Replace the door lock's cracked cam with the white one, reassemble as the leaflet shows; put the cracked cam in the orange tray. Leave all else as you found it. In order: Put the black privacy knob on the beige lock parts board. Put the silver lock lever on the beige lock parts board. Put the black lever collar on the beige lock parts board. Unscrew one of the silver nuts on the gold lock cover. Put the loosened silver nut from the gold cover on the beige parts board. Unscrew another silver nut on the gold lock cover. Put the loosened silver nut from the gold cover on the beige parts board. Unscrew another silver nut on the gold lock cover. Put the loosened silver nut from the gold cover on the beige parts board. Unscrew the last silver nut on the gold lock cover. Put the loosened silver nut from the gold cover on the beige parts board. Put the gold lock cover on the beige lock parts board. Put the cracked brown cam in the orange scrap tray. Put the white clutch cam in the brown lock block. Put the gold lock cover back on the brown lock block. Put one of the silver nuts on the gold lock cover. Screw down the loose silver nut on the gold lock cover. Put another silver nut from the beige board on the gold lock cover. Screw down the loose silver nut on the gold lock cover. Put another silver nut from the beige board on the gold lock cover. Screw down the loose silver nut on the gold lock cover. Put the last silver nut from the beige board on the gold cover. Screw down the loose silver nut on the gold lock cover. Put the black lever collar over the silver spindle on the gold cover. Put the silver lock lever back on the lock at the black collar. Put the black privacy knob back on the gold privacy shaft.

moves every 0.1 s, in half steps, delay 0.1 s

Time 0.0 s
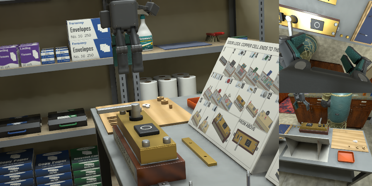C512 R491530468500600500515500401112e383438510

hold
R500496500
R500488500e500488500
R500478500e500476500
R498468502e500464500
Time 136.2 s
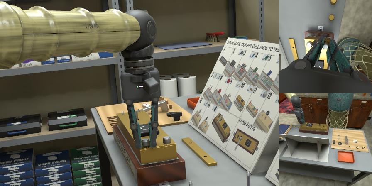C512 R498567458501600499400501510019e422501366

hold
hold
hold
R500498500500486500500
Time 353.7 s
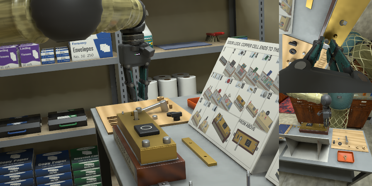C512 R494555535501600500409501459025e472494417

R512472547498416500500e522490545
R512486549500410500500e522498547
R514494548500408500500e520500545
R510508549500408500500e520508547
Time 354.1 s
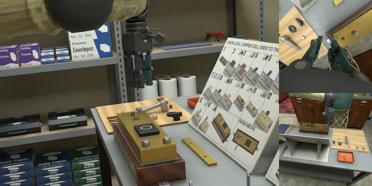C512 R497551546500600500461500408029e476493427

R512512549500408500500e520512547
R514514548502408498500e518510546
R510524549502408498500e516516546
R512526549500408500500e516518548
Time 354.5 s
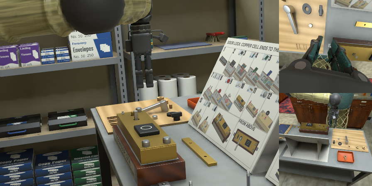C512 R500555557501600500529500404029e481495437

R514528548500410500500e514516546
R512534549502410500500e514518546
R510544547502408500500e512526547
R512548547502408498500e512524547
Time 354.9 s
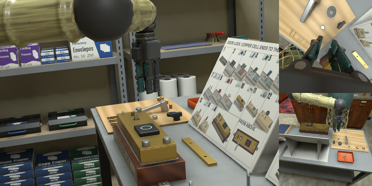C512 R503564567500600500583500444029e484499447

R511564545500414498500e509536545
R511568541502426498500e507532539
R504570526500450500500e505536528
R502548512500474500500e502524514
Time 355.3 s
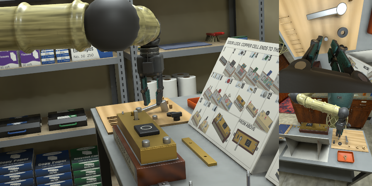C512 R505578575500600499599500488029e485506456

R500530502
R500506500502498498500
hold
hold
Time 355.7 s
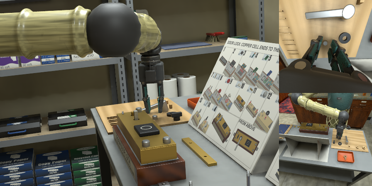C512 R505579575501600500599499490029e486508457

hold
R500514500
R500524500
R500530502
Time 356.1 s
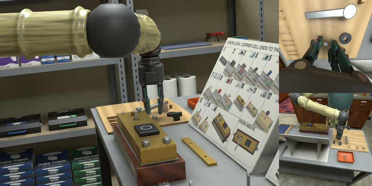C512 R505583575501600500599499490029e486509457

R500528502e500520502
R498518500e498516500
hold
R500502500
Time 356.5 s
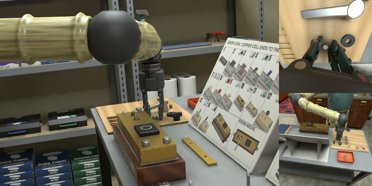C512 R505586575501600500599499490029e485511457

hold
R500500500500500500490
R500500500500500500490
R500500500500500500483
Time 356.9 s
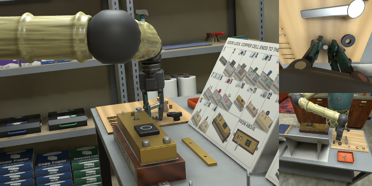C512 R505586575501600500599499490019e485512457

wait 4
R500500500500500500496
R500500500500500500505
hold
hold
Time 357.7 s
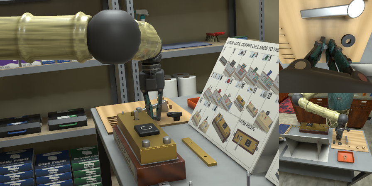C512 R505586575501600500599499490014e485512457

R498486500500498500500
R497468496500490500500
R491444483500470500500
R485428470500448500500
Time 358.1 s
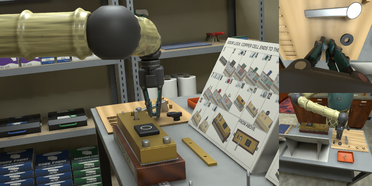C512 R504578572501600500600499506014e485507455

R477424457500426500500e490468453
R473432450498412502500e489478445
R473442446498406502500
R473448448500404502500e485472446
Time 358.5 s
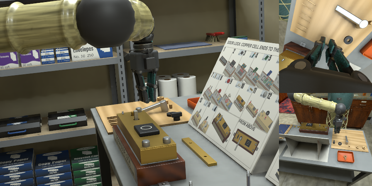C512 R499565563501600500581499558014e483499444

R469462446498404500500e483490444
R473464446500404500500e481488444
R473470446500404502500e481488446
R473470446498404500500e479488447
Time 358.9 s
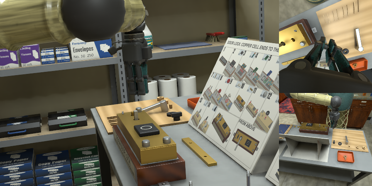C512 R492556550501600501513499599013e478497431

R471480448498406500500e479494449
R471490448498406502500e477502447
R475490447500404502500e475500447
R471504446500406500500e475510445
